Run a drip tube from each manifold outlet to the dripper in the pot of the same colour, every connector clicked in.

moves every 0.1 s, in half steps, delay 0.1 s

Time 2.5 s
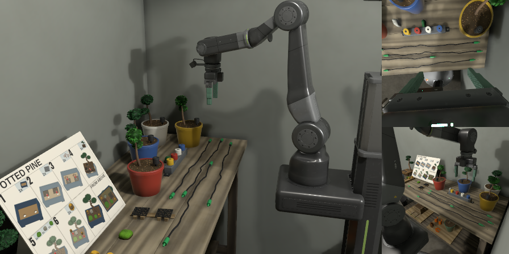C518 R521606656500600500526500597110e587515599

hold
hold
hold
hold
hold
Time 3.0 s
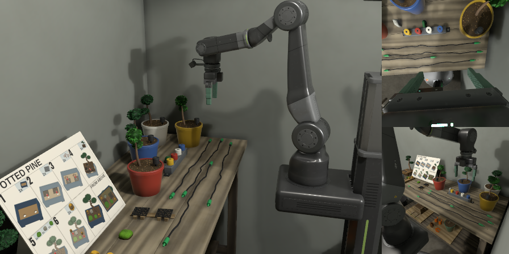C518 R521606655500600500526500597110e587515599

hold
R502502499
R501512498e500512500
R501524498e500526500
R501534498e500538500
R502542501e500542500
R502550501e498544501
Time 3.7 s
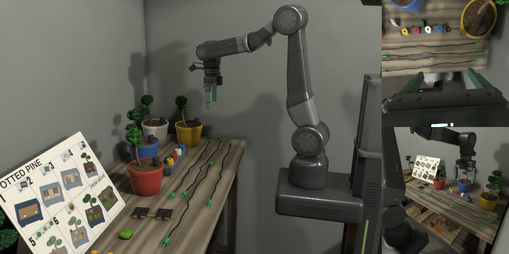C518 R521611655500600500526500597110e587520599

R502550499e498542501
R501544498e500540500
R501540498e500540500
R501536498e500540500
R502538499e500540500
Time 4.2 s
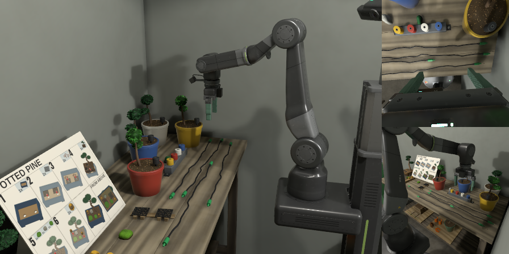C518 R521624655500600500526500597110e586532599

R502538499e500540500
R500538500e500540500
R500540500e500540500
R502538499e500540500
R502536499e502540499
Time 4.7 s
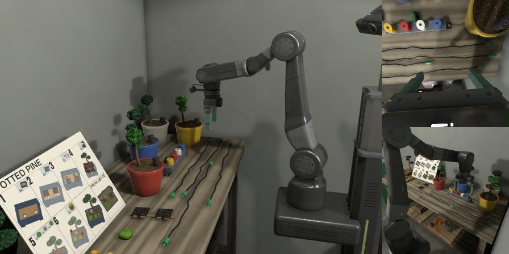C518 R521635655500600500526500597110e586542599

R501538498e500542500
R501542498e500542500
R500540500e500542500
R502540501e500542500
R502540499e500542500
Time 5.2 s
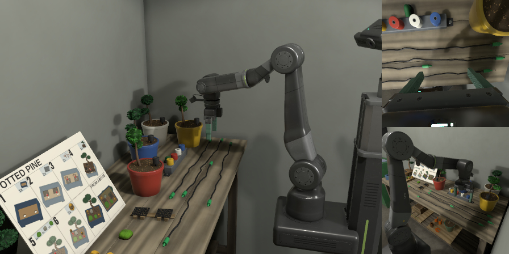C518 R521646655500600500526500597110e586554599

R501532498e502540499
R501520498e505534497
hold
R502502499
R500500500
